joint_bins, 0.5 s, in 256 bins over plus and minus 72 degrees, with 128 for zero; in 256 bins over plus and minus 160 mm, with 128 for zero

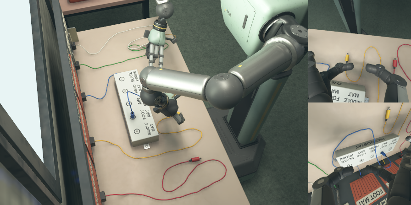R joints 106 55 -124 140 -42 -30 78, 445 -134 165, 43 34 -84, 4 92 39, 25, tips 0 -23 129, 23 102 130, 0 20 130, -23 101 130. L joints 103 27 -122 96 -72 40 63, 413 158 143, -53 -8 -84, -2 100 -8, 25, tips 0 22 129, 23 -103 129, 0 -21 131, -23 -103 129. Torso joints 791. Base. Camera 730 797 1225, -18 -54 -82, -95 32 -1

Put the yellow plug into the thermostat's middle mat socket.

133 155 127 114 113 179 125 51 128 128 128 128 128 128 128 128 128 128 128 128 113 112 131 114 134 123 134 50 128 128 128 128 128 128 128 128 128 128 128 128 128 128 128 128
